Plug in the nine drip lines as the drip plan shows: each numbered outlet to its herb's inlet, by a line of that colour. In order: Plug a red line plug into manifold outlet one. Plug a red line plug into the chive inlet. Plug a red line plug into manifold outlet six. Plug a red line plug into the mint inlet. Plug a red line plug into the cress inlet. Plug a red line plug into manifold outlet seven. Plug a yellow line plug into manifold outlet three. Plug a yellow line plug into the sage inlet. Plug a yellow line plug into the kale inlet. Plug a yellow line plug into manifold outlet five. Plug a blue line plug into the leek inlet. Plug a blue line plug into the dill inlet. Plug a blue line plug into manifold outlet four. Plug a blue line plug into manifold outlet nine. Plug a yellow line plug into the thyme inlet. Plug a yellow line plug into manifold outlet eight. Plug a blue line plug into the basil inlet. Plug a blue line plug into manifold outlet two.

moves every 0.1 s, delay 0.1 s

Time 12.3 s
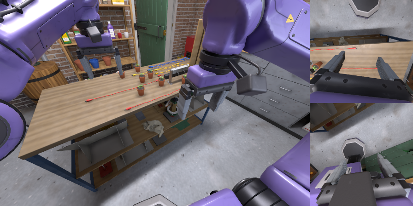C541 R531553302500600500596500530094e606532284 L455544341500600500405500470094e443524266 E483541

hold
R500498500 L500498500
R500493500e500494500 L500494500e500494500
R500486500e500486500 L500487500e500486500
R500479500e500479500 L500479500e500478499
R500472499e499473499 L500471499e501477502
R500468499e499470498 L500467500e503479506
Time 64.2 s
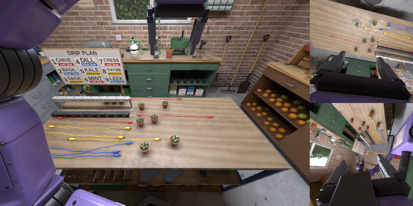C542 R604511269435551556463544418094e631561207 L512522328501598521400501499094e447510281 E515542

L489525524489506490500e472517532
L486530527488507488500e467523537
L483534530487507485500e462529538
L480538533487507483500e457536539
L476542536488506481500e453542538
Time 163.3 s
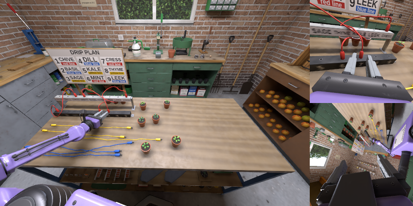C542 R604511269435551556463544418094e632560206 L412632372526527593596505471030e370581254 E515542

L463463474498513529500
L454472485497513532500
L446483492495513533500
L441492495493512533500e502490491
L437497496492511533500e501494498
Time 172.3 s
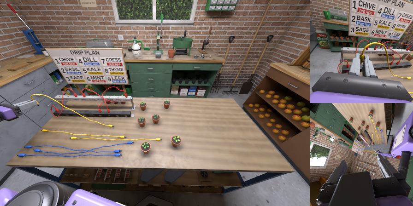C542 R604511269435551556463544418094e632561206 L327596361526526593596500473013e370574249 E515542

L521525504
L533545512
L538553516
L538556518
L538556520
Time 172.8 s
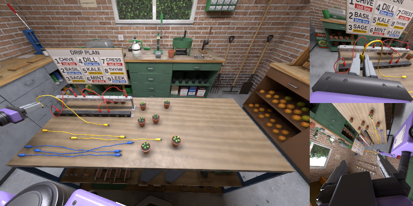C542 R604511269435551556463544418094e632561206 L334604362526526593596500473013e370575245 E515542

L535556524
L532553529
L525546537
L519537541
L512524538
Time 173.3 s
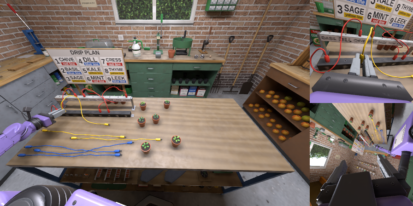C542 R604511269435551556463544418094e632561206 L348626373526526593596499473013e370582252 E515542

L508513530
L504505518
hold
hold
hold
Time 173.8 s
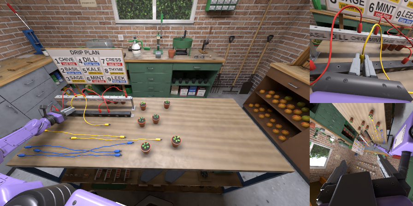C542 R604511269435551556463544418094e631561206 L351633384526526593596500473013e372582265 E515542

hold
hold
hold
hold
hold
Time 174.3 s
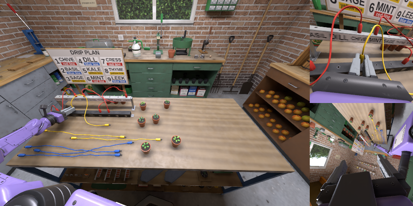C542 R604511269435551556463544418094e632561206 L351633384526526593596500473013e372582266 E515542

hold
hold
hold
hold
hold
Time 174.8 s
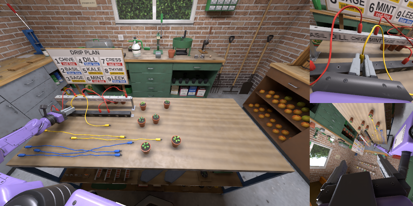C542 R604511269435551556463544418094e632561206 L351633384526526593596500473013e372582265 E515542

hold
hold
hold
hold
hold
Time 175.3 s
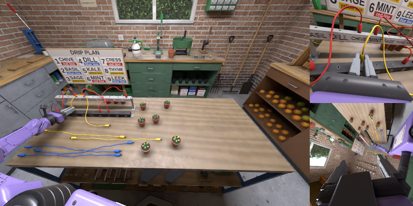C542 R604511269435551556463544418094e632561206 L351633384526526593596500473013e372582265 E515542

hold
hold
hold
hold
hold
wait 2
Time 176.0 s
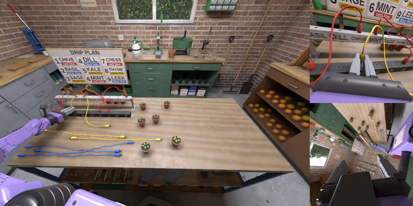C542 R604511269435551556463544418094e632561206 L351633384526526593596500473013e372582266 E515542

hold
hold
hold
hold
hold
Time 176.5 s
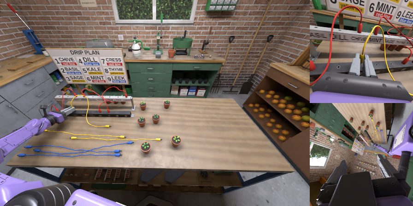C542 R604511269435551556463544418094e632561206 L351633384526526593596500473013e372582265 E515542

hold
hold
hold
hold
hold
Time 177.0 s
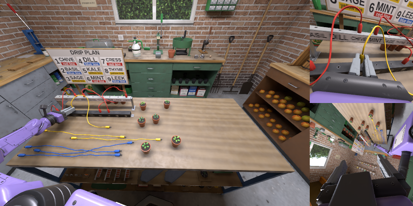C542 R604511269435551556463544418094e632561206 L351633384526526593596500473013e372582265 E515542

hold
hold
hold
hold
hold
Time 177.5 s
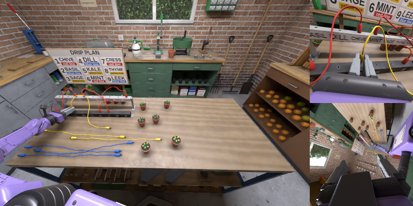C542 R604511269435551556463544418094e632561206 L351633384526526593596500473013e372582265 E515542

hold
hold
hold
hold
hold
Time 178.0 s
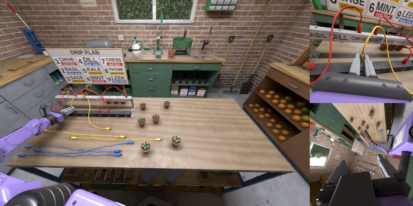C542 R604511269435551556463544418094e632561206 L351633384526526593596500473013e372582265 E515542

hold
hold
hold
hold
hold
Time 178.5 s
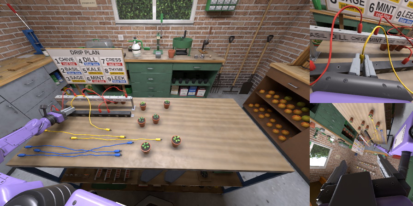C542 R604511269435551556463544418094e632561206 L351633384526526593596500473013e372582265 E515542

hold
hold
hold
hold
hold
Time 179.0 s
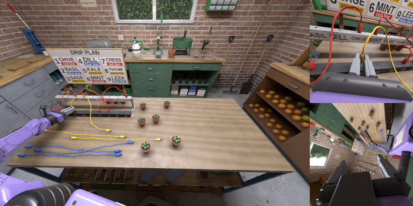C542 R604511269435551556463544418094e632561206 L351633384526526593596500473013e372582265 E515542

hold
hold
hold
hold
hold
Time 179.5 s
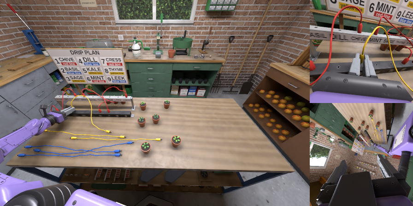C542 R604511269435551556463544418094e632561206 L351633384526526593596500473013e372582265 E515542

hold
hold
hold
hold
hold
